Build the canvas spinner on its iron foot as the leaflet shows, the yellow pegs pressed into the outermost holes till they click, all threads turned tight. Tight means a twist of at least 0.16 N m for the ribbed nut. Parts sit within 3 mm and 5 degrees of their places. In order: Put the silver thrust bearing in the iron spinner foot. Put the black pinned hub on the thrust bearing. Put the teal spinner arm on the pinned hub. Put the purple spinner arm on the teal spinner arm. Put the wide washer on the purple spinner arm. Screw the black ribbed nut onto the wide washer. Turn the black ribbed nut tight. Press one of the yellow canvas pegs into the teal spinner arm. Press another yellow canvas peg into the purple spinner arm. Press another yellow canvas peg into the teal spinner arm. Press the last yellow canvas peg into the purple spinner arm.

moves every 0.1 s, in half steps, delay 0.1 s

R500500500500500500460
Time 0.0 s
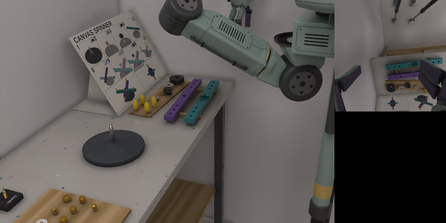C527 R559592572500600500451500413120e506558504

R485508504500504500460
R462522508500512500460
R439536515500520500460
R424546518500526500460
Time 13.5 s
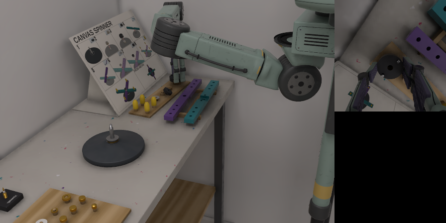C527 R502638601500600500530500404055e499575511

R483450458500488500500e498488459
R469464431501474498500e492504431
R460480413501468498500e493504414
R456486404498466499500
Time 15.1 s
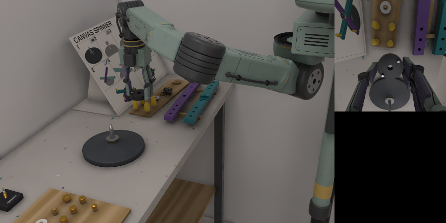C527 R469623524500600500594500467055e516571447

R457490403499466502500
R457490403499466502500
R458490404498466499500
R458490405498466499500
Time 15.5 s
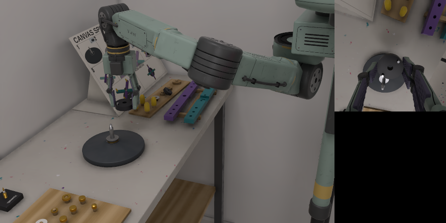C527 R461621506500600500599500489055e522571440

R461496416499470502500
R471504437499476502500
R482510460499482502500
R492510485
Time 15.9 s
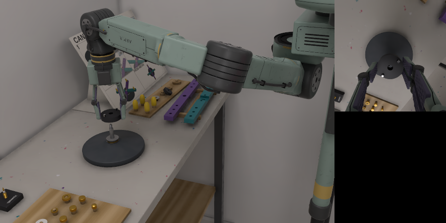C527 R454621489500600500599500510055e526571435

R499508497498498499500
hold
R500500500500500500500
hold
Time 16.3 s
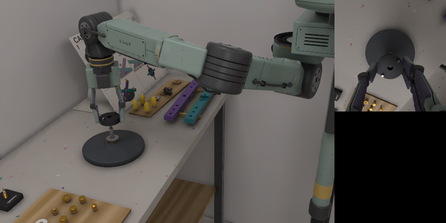C527 R454622488500600500599500512055e526572435

hold
R500512500
R500526500
R500532500
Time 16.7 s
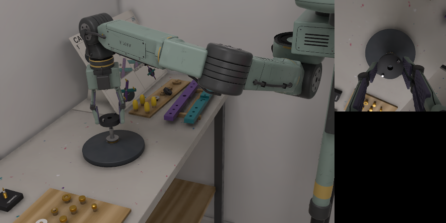C527 R454625488500600500599500512055e526573434

R500532500
R500532500
R500534500
R500532500
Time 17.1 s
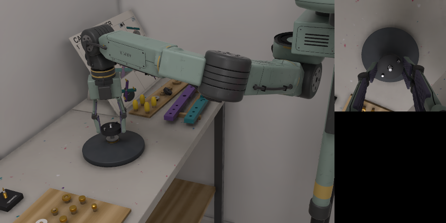C527 R454631488500600500599500512055e526576434

R500526500
R500516500
hold
hold
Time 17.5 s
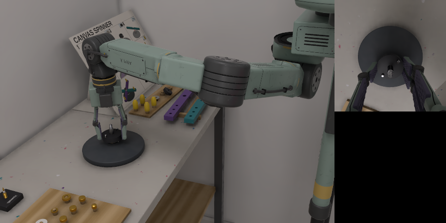C527 R454636488500600500599500512055e525578433

R500502500500500500517
hold
hold
hold
hold
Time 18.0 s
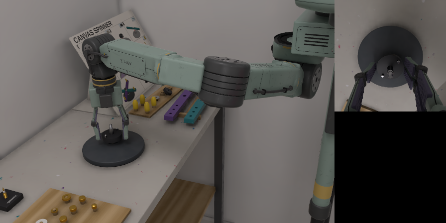C527 R454636488500600500599500512068e525578433

hold
R500482500
R500454500
R504428504
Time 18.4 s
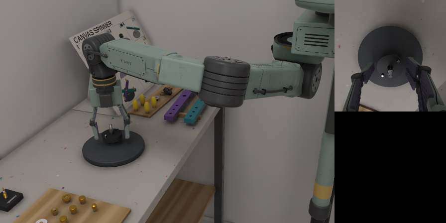C527 R454635488500600500599500512072e526578433

R513412511
R530426526500504500480e512456512
R554462549500512500500e513468504
R571494564500516500500
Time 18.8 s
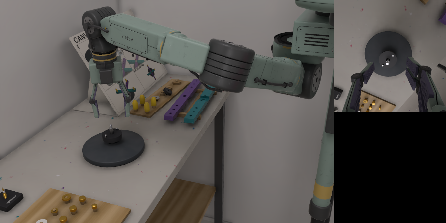C527 R457618491500600500599500511071e527569435

R574510566501516498500e497510496
R576516567501514498500e486530497
R576518571501514498500
R576516571501516498500
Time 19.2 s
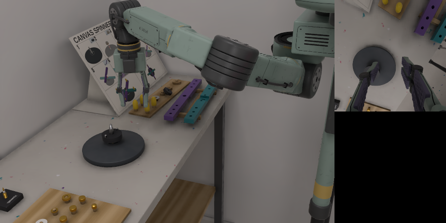C527 R475619507499600500600501499052e527571435

R577516569501516498500
R577518569500514500500
R574516568500514500500
R575516569501514498500e460522531
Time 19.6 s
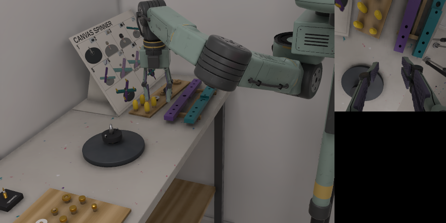C527 R489622520499600500599501489052e525570438

R577516569501516498500e452528539
R575518569501516498500
R575516569501514498500
R577516569501514498500
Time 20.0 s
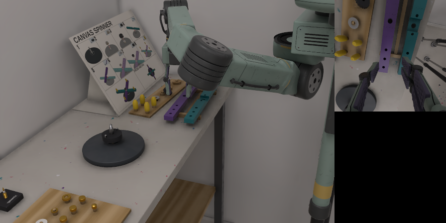C527 R505626535499600500597501477052e516572446

R574516566501514498500e452518570
R563518558501514498500e454528566
R547522545501512498500e469516554
R530518526e484504532
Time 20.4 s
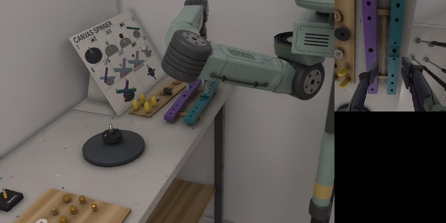C527 R521630550500600499595500467052e507573461

R513508511
hold
R500500500502502501500
hold
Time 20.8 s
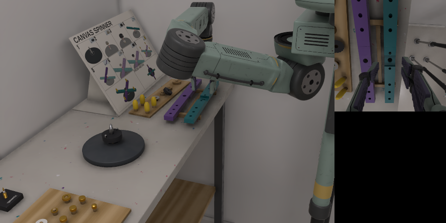C527 R525632553500600500594500465052e505574465

hold
R498524499
R498544499498500499489
R500548500
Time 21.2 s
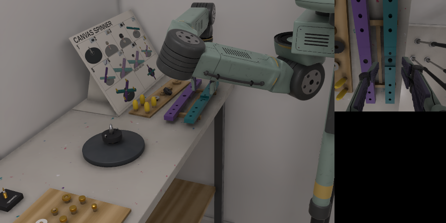C527 R524635553500600500593500464052e504576465

R500538500
R500522500
hold
R500500500
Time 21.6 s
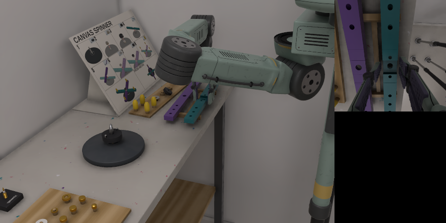C527 R524642553500600499593500464041e503577466

R500500500503500499485
hold
R500500500500500500500
hold
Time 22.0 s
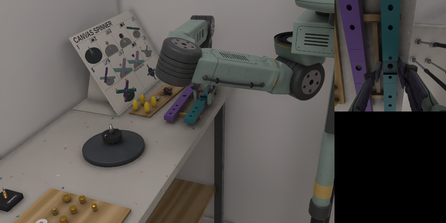C527 R524642553500600500593500464034e503578465

hold
hold
R500498500500500500490
R500490500500500500490
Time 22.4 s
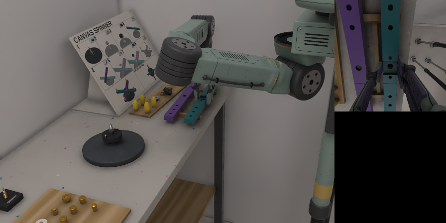C527 R524642553500600500593500464032e503578465

R498476499500500500490
R492456494
R483442485
R460444463500504500500
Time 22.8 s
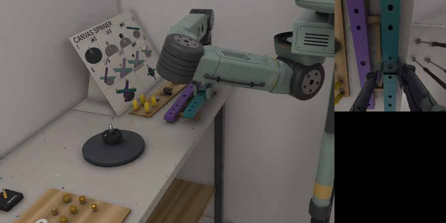C527 R523634552500600500593500464032e505575463

R440458446498508499500
R427474435498510499500
R423484431499510502500
R423488431499508502500
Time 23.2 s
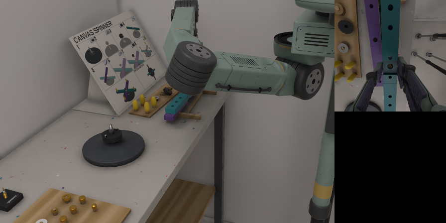C527 R508627538500600500591500458031e511579449

R423486431499508502500
R421486430497508501500e539492452
R423486431498508499500e539480461
R423486431499508502500
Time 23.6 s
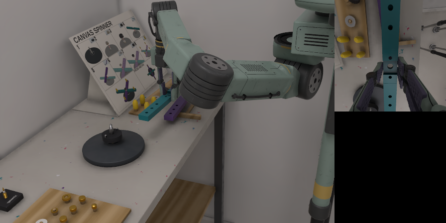C527 R492624523501600500588499452031e519580439

R423486431499508502500e527494473
R423488431499508502500e528480480
R423486431499510502500e521484486
R423486431499510502500
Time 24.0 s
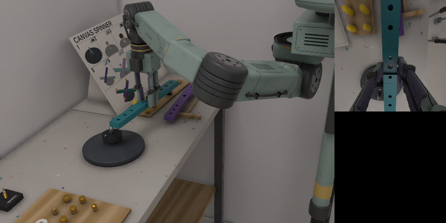C527 R477621509500600500585500447031e523578435

R422486432499508502500
R424488433499508502500
R427494435499508502500
R443508449497508501500e497494505
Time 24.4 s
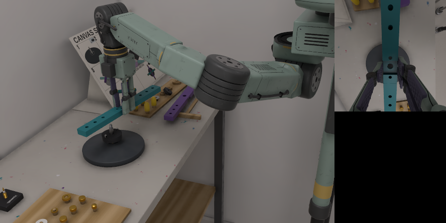C527 R461618494500600501581500441031e524579433

R462520468499506502500e503484504
R482518487499504502500e504488502
R495510497
R499504502
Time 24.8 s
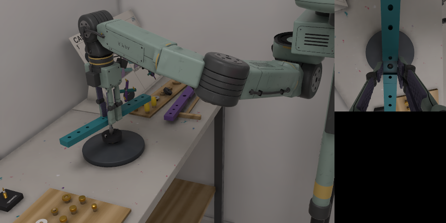C527 R454622488500600500579500438031e524578434

hold
hold
R500514500
R500528500
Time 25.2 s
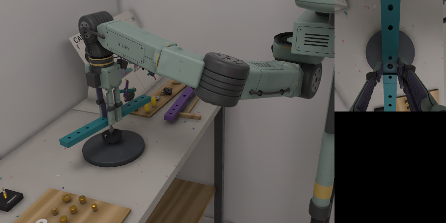C527 R454622488500600500579500438031e524578434

R500534500
R500530500
R502530501
R500528500
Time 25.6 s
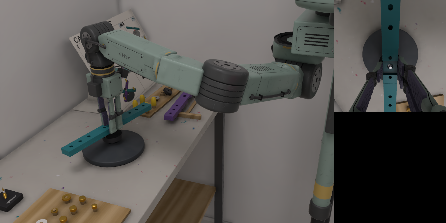C527 R454629488500600500579500438031e524581433

R500518500
R500504500
hold
hold
R500502500500500500514
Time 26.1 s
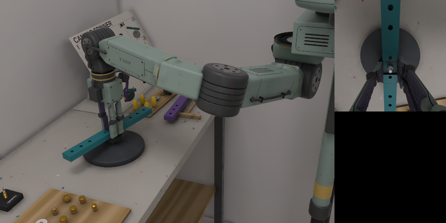C527 R454632488500600500579500438031e524583432

hold
hold
hold
hold
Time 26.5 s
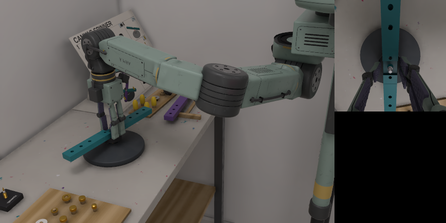C527 R454632488500600500579500438046e524583432

hold
R500484500
R501454503
R514438516500498500506
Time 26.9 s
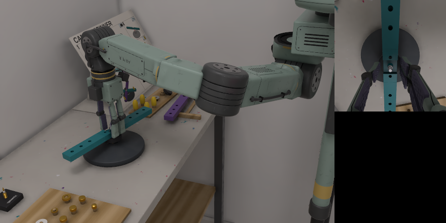C527 R454630488500600500579500438046e524582432

R534442539500494500500
R551464559500492500500
R561492570500490500500
R565510577500490500500
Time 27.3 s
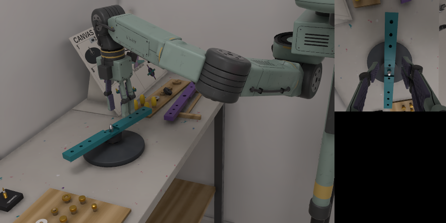C527 R462620498499600500581501442052e525576434

R564514578501490498500
R566514579501490498500
R566514578501488498500
R565514577501488498500
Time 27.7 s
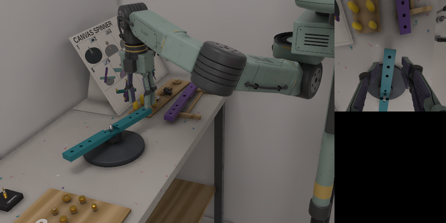C527 R476623515499600500586500449052e523573437

R566514578501490498500
R565516577500490500500e466508537
R568516578500490500500e461514543
R565516577503490499500
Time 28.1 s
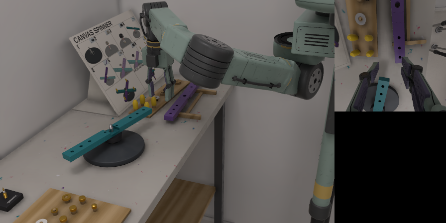C527 R490626532499600499590500456052e517571445

R563516576503490499500e463508553
R555520565501490498500e459524551
R538524545501492498500e470522539
R522520524
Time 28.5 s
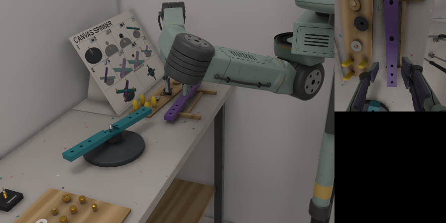C527 R503631548500600499593500464052e508574458

R511510510500498500500
hold
hold
hold
